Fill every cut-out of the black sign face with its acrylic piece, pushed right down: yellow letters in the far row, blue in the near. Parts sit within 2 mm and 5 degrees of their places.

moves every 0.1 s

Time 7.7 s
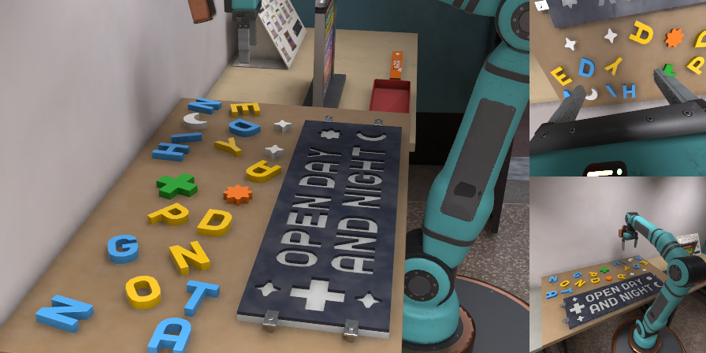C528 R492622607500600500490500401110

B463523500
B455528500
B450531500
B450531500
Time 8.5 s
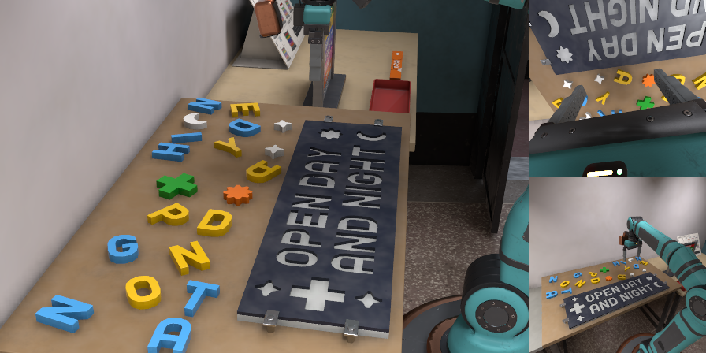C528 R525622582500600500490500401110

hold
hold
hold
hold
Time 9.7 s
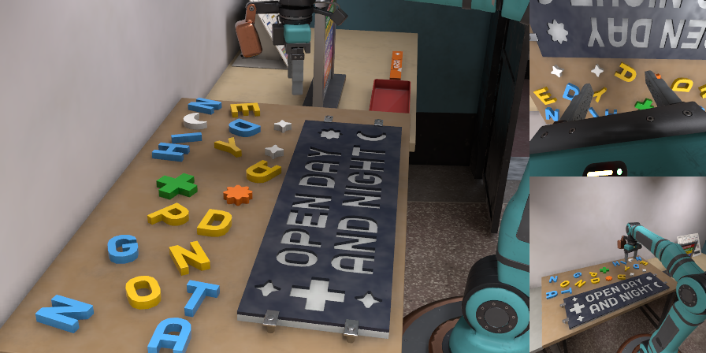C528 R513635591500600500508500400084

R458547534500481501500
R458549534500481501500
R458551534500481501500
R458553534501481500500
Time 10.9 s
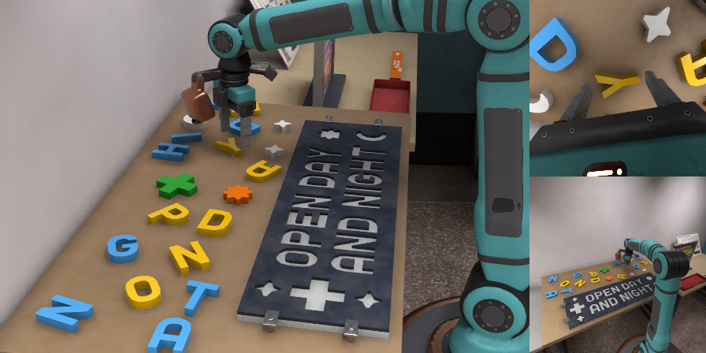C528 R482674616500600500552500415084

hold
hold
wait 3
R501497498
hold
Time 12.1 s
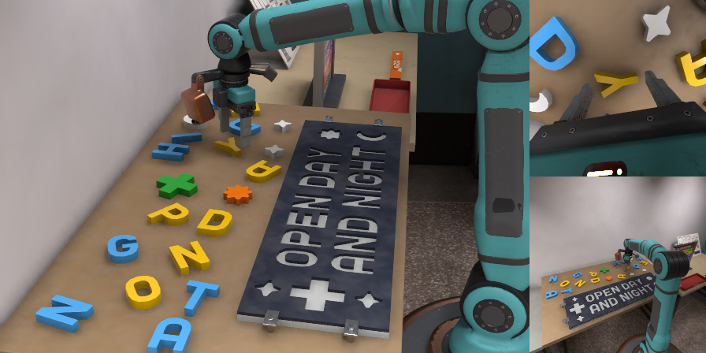C528 R482675615500600500552500415084

R501512499
R501512500
R501509500
R501505500500500499460
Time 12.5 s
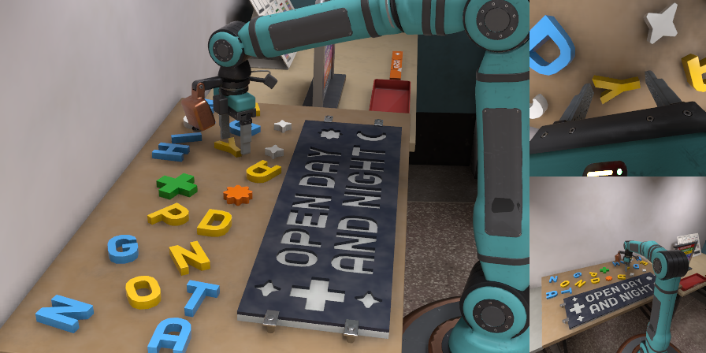C528 R482678615500600500552500415084

R500501499500500500460
R500500499500500500460
R501499499500500500490
R501498499500500500490
R501489499500500500490
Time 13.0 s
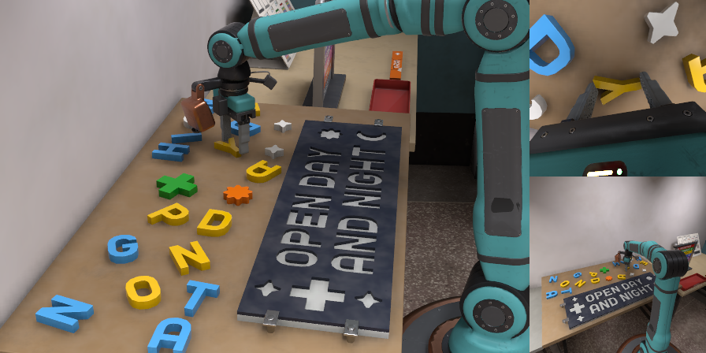C528 R482679615500600500552500415069

R502479499500499500500
R507469498500497500500
R515465496500493500500
R529469493500486500500
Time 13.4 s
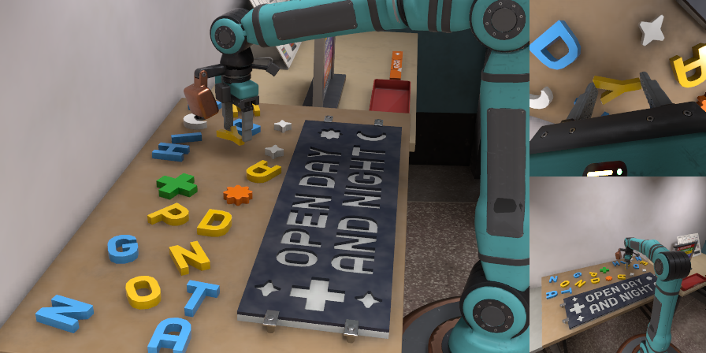C528 R484671615500600500555500416069

R544475490500479500500
R560485487500473500500
R570492485500468500500
R575499484500465500500
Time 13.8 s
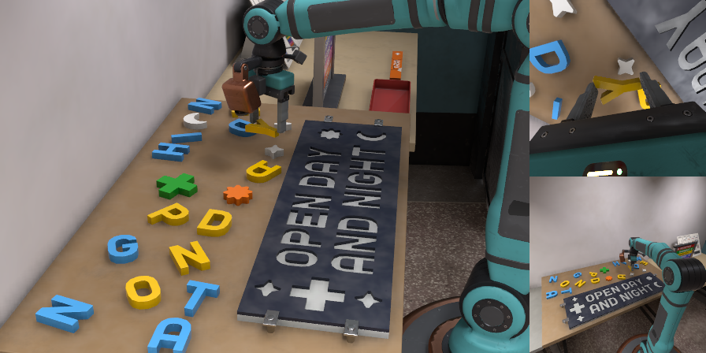C528 R504665611499600500579501438069

R575503483500464499500
R571509484500467499500
R564513486500471499500
R549514489500478499500
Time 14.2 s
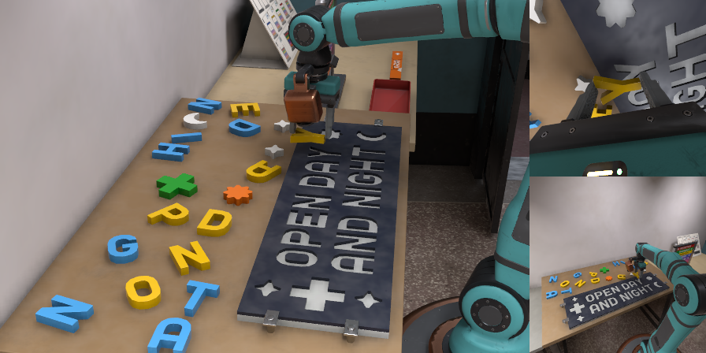C528 R526668606499600500596501471069

R534512492500484499500
R519508496
hold
hold
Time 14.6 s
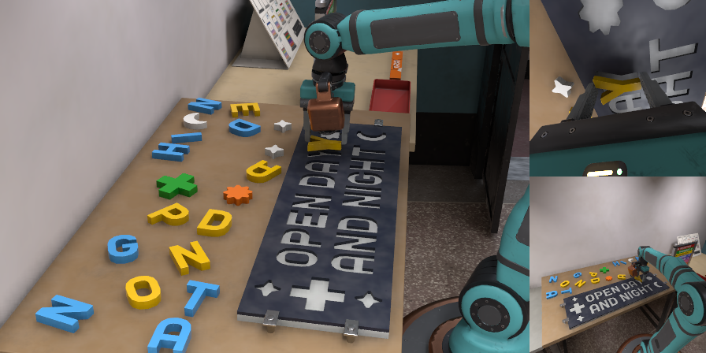C528 R533671605500600500598500481069

hold
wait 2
R500504500500499500500
R500509500
R499511500
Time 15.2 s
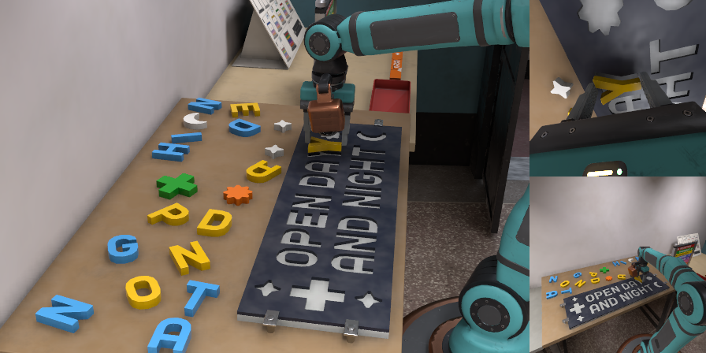C528 R533672605501600500598499482069

R500508500500499500500
R501504499
hold
R503501499
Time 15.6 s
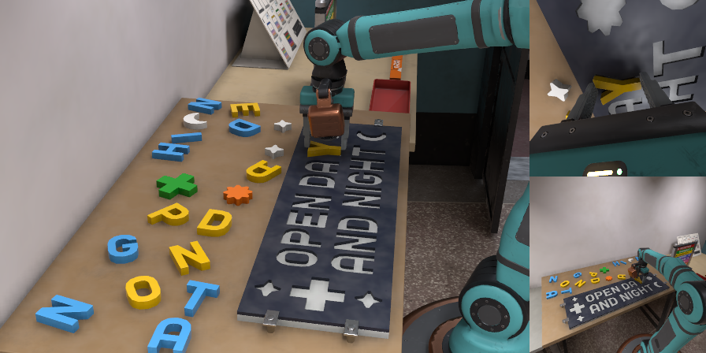C528 R532674605500600500598500483069

R503501500
R502501501
R500502502
R500504501
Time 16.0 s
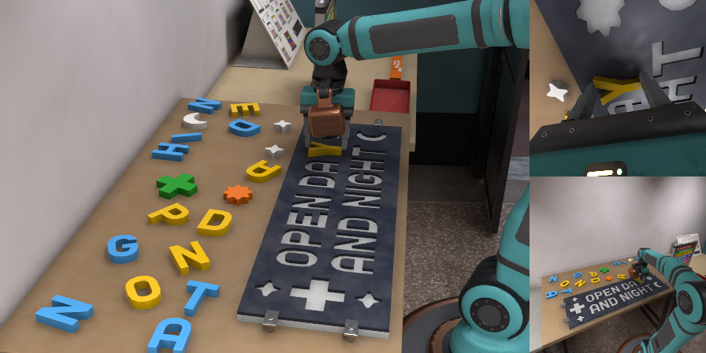C528 R533675605501600500599499483069

R500506500
R501504498
hold
hold
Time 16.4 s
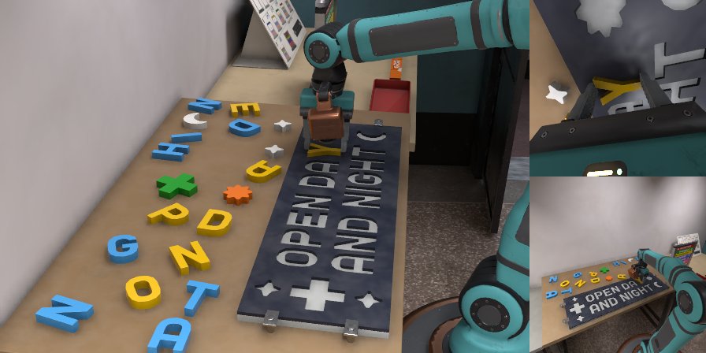C528 R532676605500600501598500483069

R501501499499500500510
hold
R501499499
R501491499
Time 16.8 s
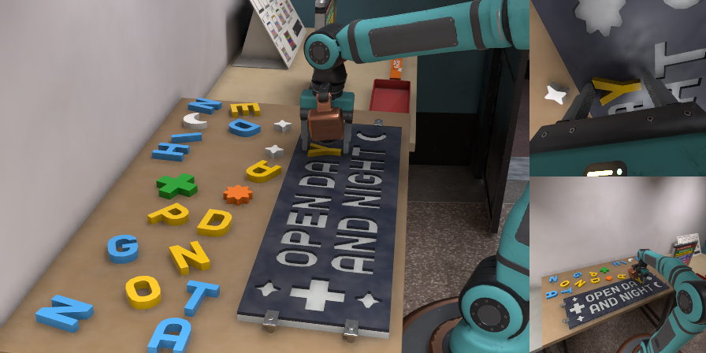C528 R533677605500600500598500483079

R500483499
R495477496500502500500
R488475492500505500487
R474478485500511500500
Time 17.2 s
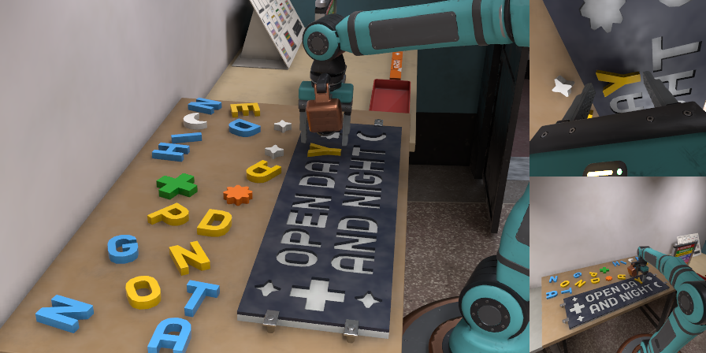C528 R532672604500600500598500481078

R461484477500517500500
R447492469500523500500
R439501464500526500500
R438511463500526500500
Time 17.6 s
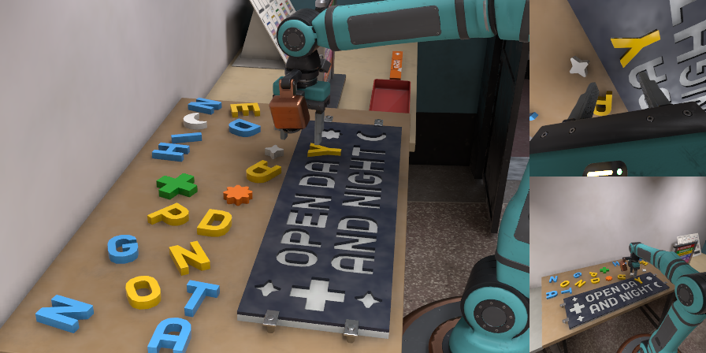C528 R516667595501600500591499459066

R443517466500524501500
R456519473500518501500
R470515481500513501500
R484510489
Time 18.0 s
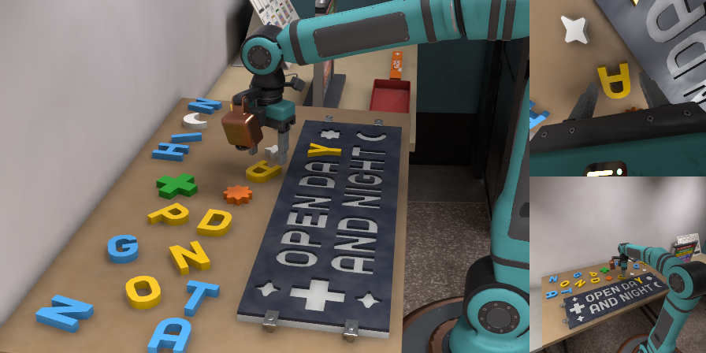C528 R500673586501600501579500439066

hold
hold
hold
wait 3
R501499501
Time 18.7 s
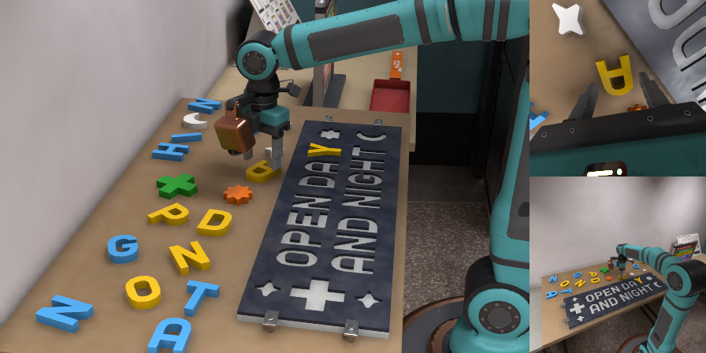C528 R498674585500600500578500437066

hold
hold
hold
hold
R501504500
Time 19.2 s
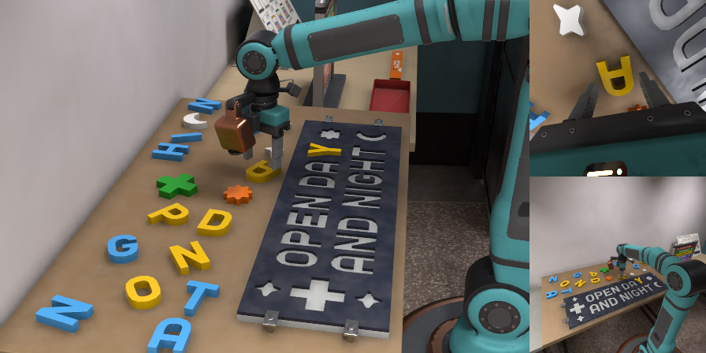C528 R498674585500600500578500437066

R500509500
R500512500
R500512500
R501509500
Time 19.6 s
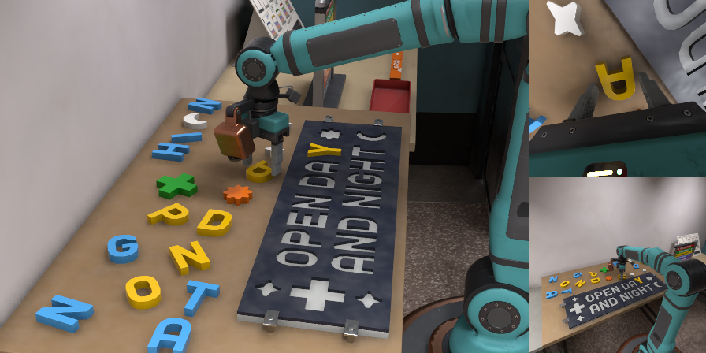C528 R498678585500600500578500437066

R501505499500500501460
R501502499500500501460
R501500499500500500460
R501500500500500500490
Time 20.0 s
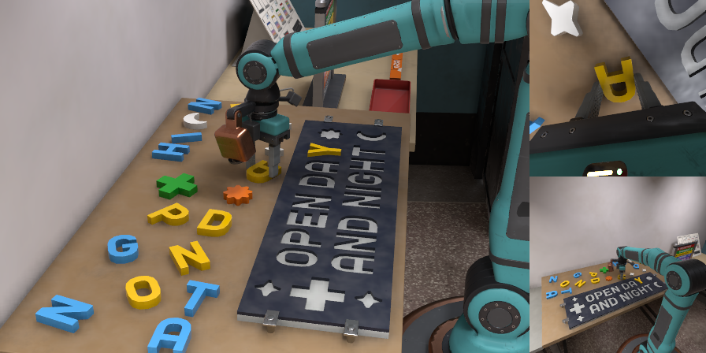C528 R498679585500600500578500437051

R501498500500500500490
R501490500500500500490
R501480500500501500500
R505469500500504500500
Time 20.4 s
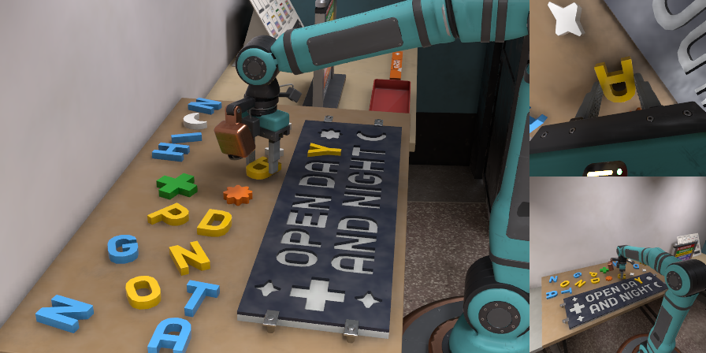C528 R498676585500600500577500437051

R510464500500509500500
R519468501500518500500
R528475501500527500500
R537485502500535500500
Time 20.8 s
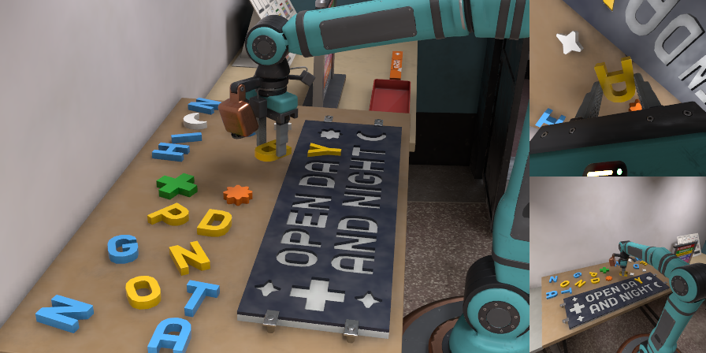C528 R504666585500600500562500422051

R544492502500541500500
R548499503500545500500
R548504503500546500500
R545509502500543500500
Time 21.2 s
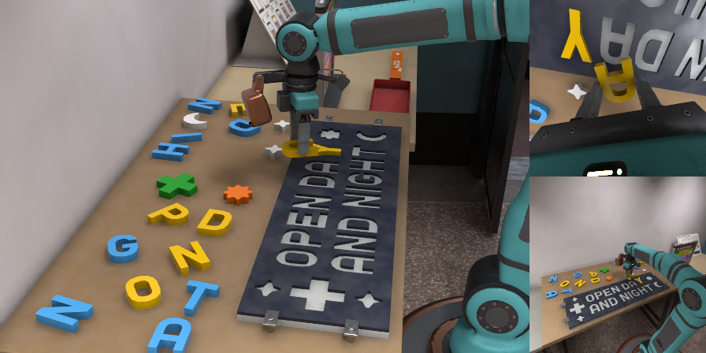C528 R519666587500600499517499401051

R540513502501538500500
R531513501501529500500
R521512501501520500500
R512507501500511500500
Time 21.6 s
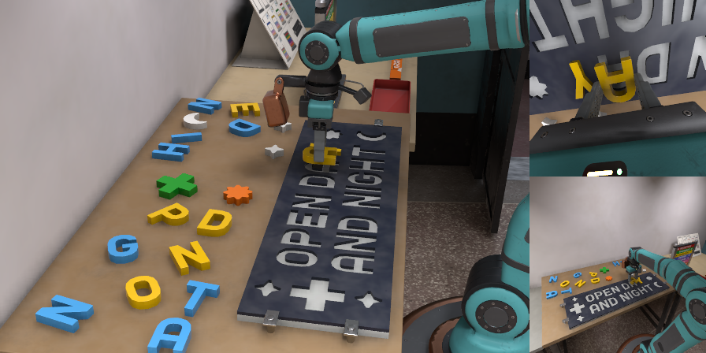C528 R528671587500600500484500401051

R506503500
hold
hold
hold
R500504500
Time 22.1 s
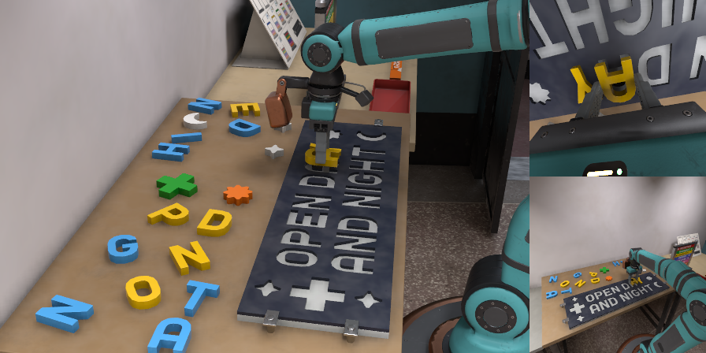C528 R529671587500600500482500402051

R500509500
R500511500
R500508499
R501504499
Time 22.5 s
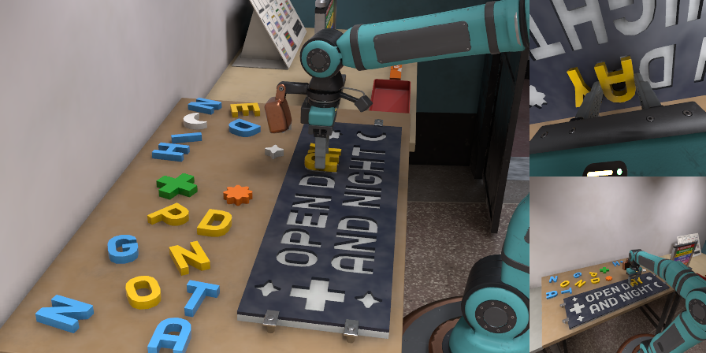C528 R529675587500600500482500402051

R502501499
R503500500
R503500501
R501500502
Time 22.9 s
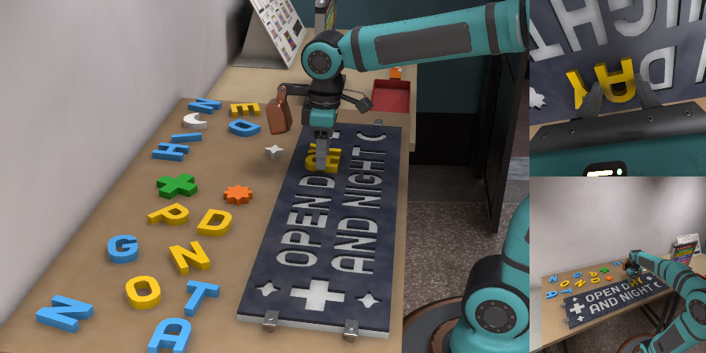C528 R529675587500600500482500402051

R500500502
R500502501
R500504500
R501504499
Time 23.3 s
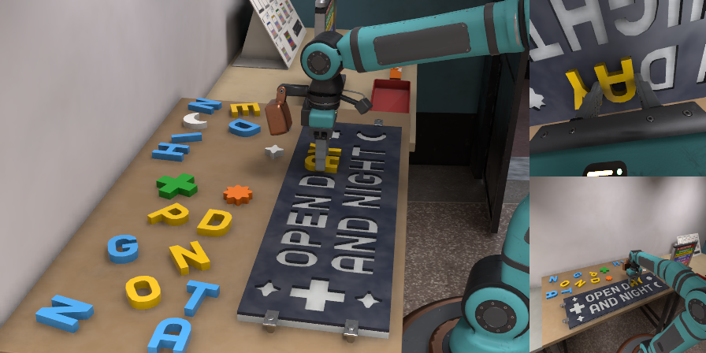C528 R529676587500600500482500402051

hold
hold
R501501499500500500510
R501501500500500500509
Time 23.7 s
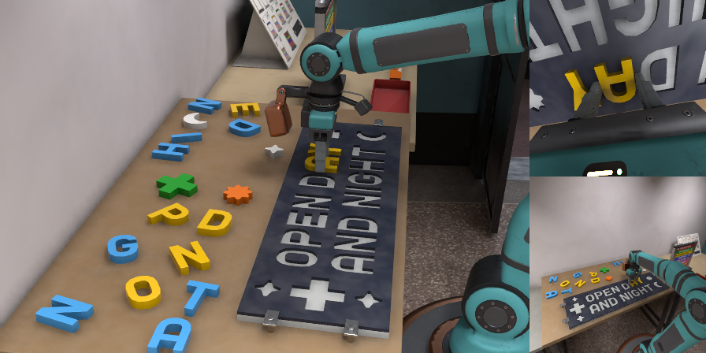C528 R529676587500600500482500402061

hold
hold
R501498499
R501491499
R500483500
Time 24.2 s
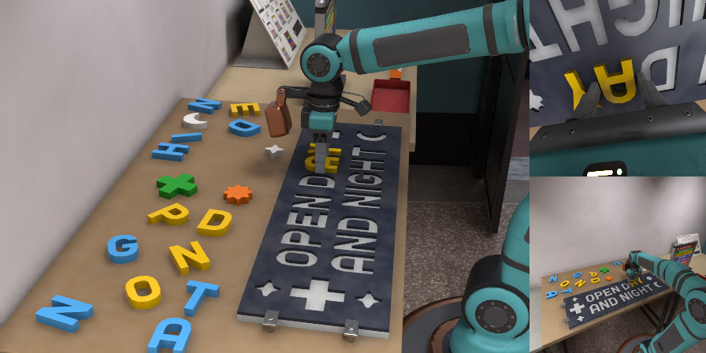C528 R529676587500600500482500402060

R495477505
R487475513500499501496
R472481526
R459490538500498500500
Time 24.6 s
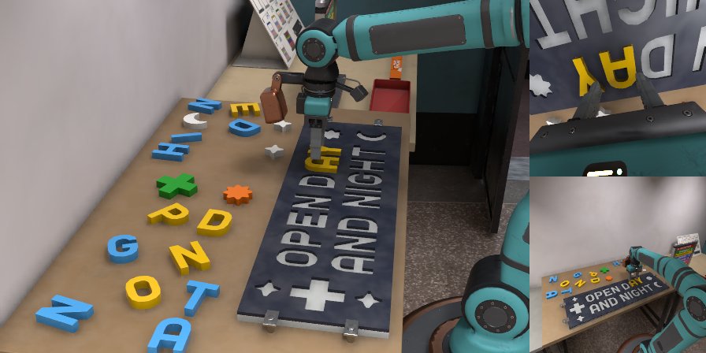C528 R526669591499600500483500402056

R449503546500498499500
R448513548
R457517540500498500500
R470515528
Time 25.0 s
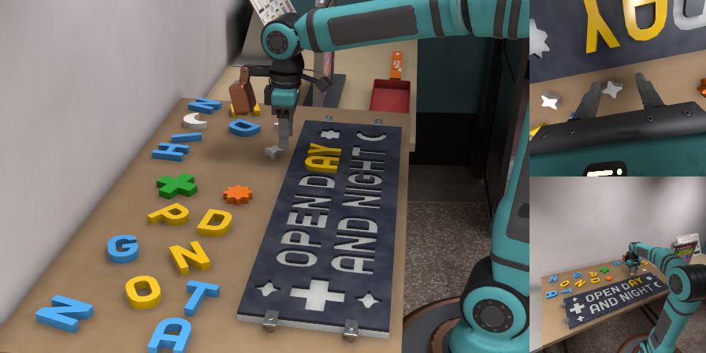C528 R509672605501600499484499401056

R484509516
R493504507
R498501502
hold
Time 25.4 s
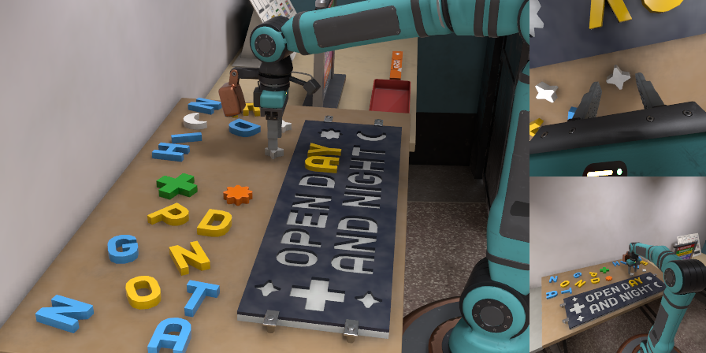C528 R505674609500600499485499401056

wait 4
R501498498
hold
hold
hold
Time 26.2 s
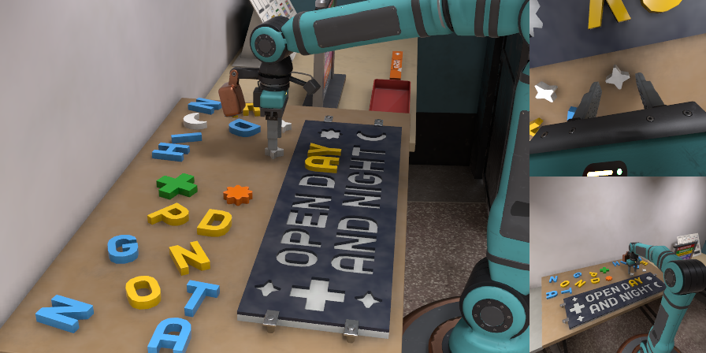C528 R505674609500600500485500401056

hold
R501504500
R501509500
R501513499
R501512499
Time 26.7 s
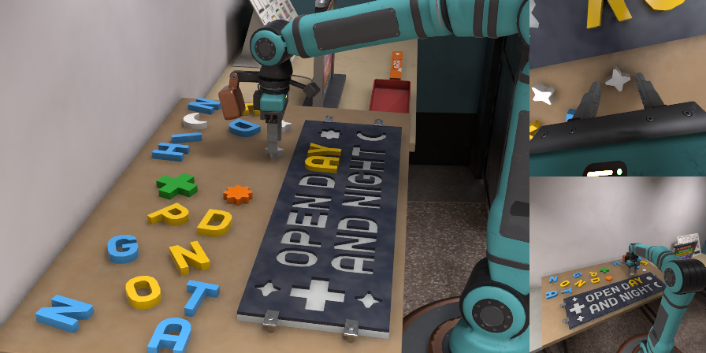C528 R505676609500600500485500401056

R501509499
R501504500501500500460
R500501500501500500460
R500500499500500500460
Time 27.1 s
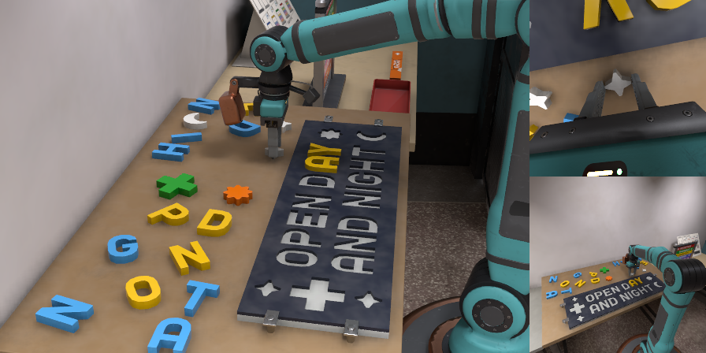C528 R505679609500600500485500401041

R501499499500500500490
R501498499500500500490
R501489499500500500490
R501479498
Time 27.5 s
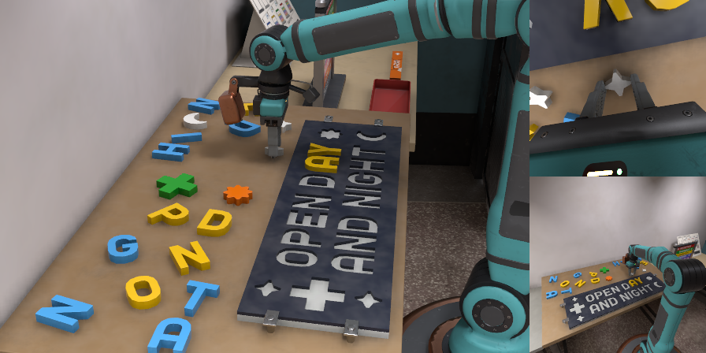C528 R505678609500600500485500401041

R500469493
R501465484
R500469467
R499476450
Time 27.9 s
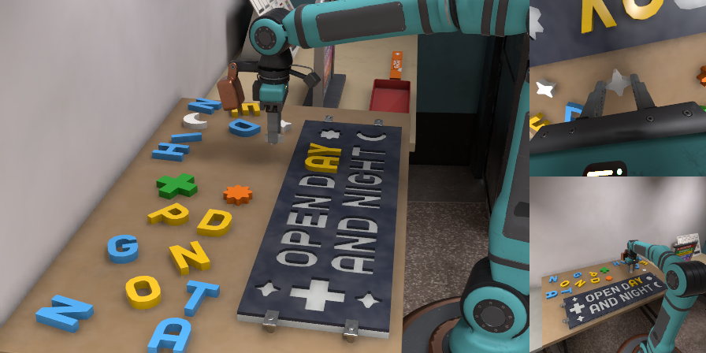C528 R504668603500600500485500401041

R498486433
R498493422500501500500
R498497416
R499498413
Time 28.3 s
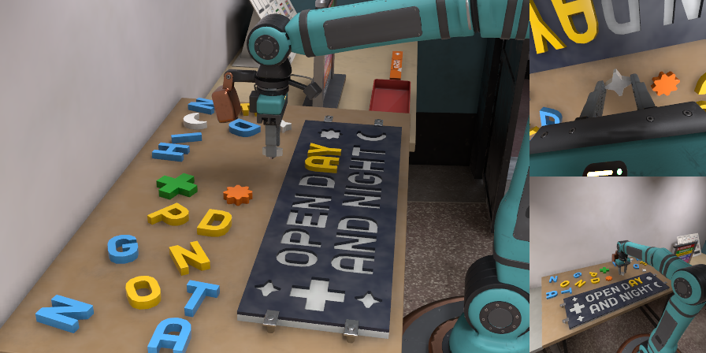C528 R503665578500600501485501401041

R499499412
R499500412
R498500412498501501500
R498499412
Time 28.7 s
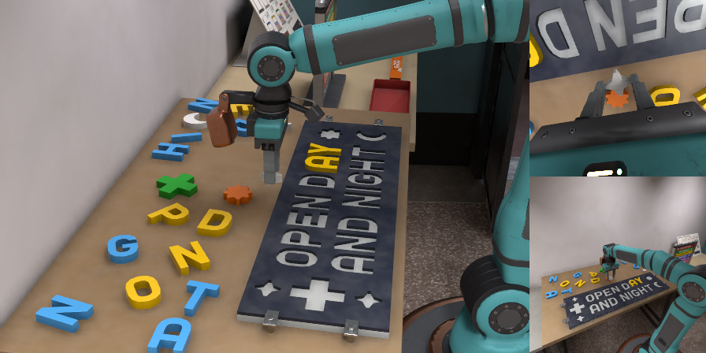C528 R503665550500600501484501401041

R498499412499501500500
R498499412499501500500
R498500412
R499500412
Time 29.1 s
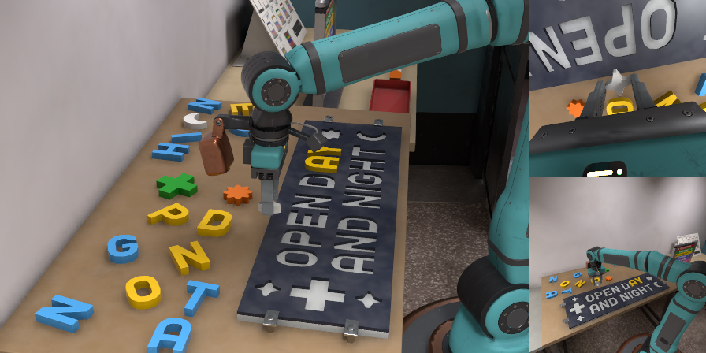C528 R502665521500600501483501401041

R499502412499501500500
R498505414
R499510419
R498514428
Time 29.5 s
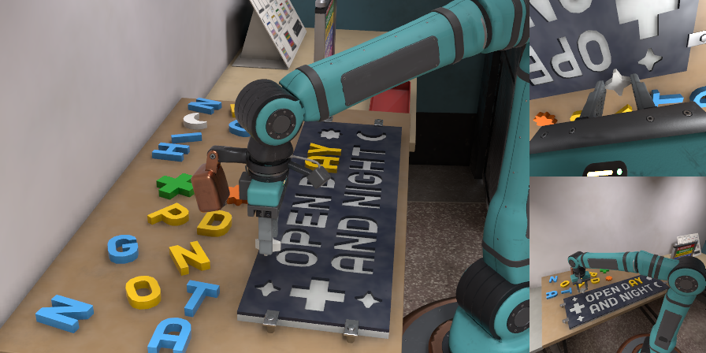C528 R501667494500600501482501402041

R499514445498501500500
R500512462
R500507479
hold
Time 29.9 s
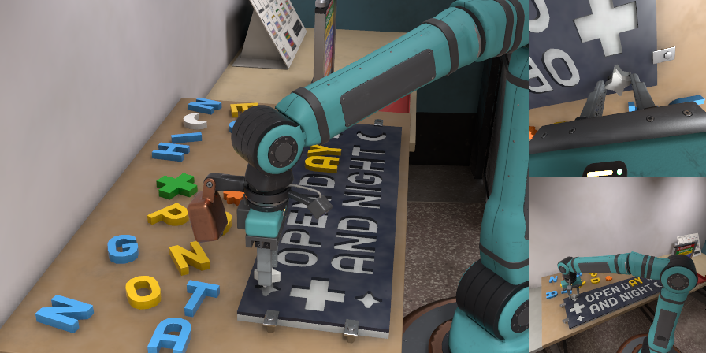C528 R501671481500600500482500402041

R500500497500500500500
R501499500
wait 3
R501499501
R501499502
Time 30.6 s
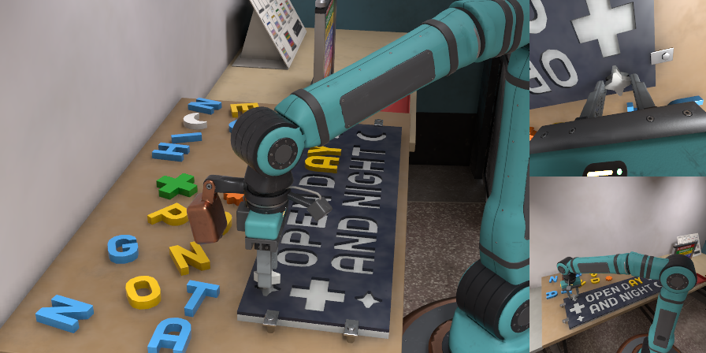C528 R501671481500600500482500402041

hold
hold
hold
R501504501
R501509501
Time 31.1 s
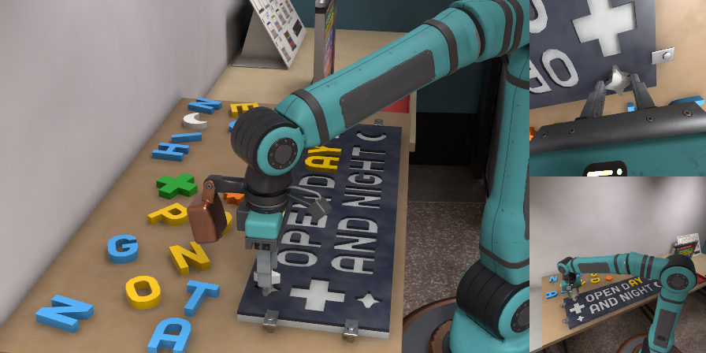C528 R501672481500600500482500402041

R501510501
R501508501
R502504501
R503502502
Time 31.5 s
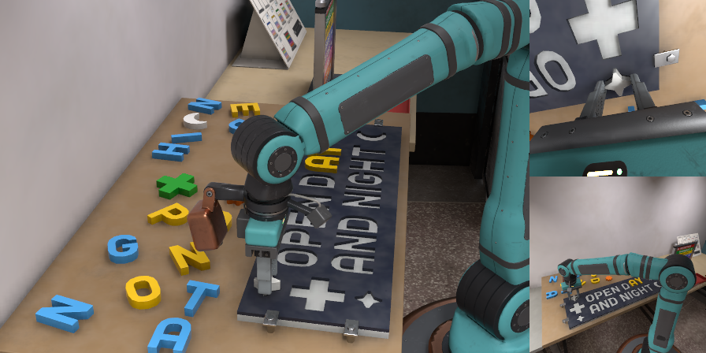C528 R501675481500600500482500402041

hold
R501499503
R500499503
R499500502
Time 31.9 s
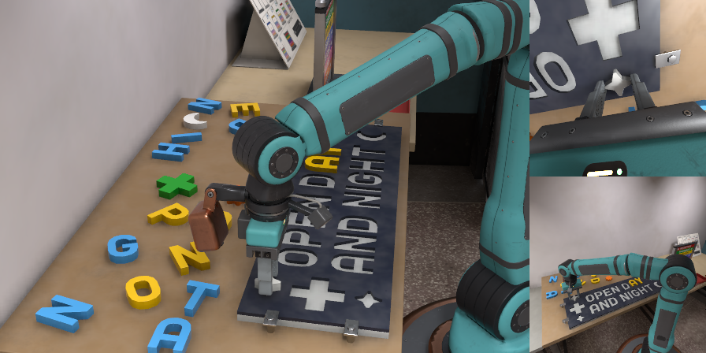C528 R501675481500600500482500402041

R500502501
R501504501
R501504501
hold
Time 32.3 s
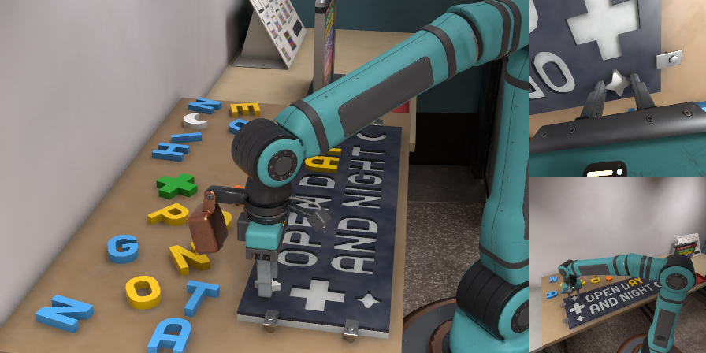C528 R501676481500600500482500402041

hold
R501501501500500500510
R501501501500500500509
hold
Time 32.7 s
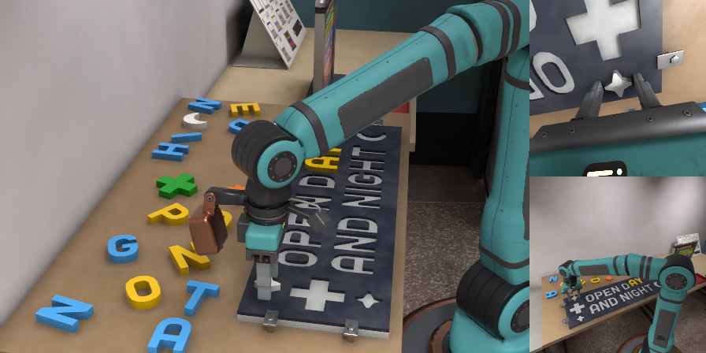C528 R501677481500600500482500402050

hold
R501497501
R501491501
R500483501500501500500
R495476501500504500500
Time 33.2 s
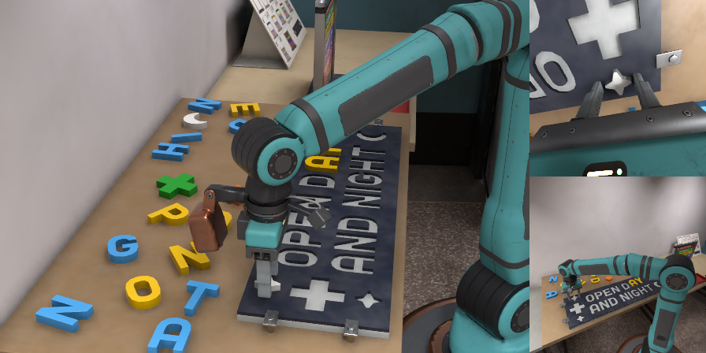C528 R501675481500600500481500402050

R487474501500508500516
R472478501500517500500
R457483501500525500500
R443490501500533500500
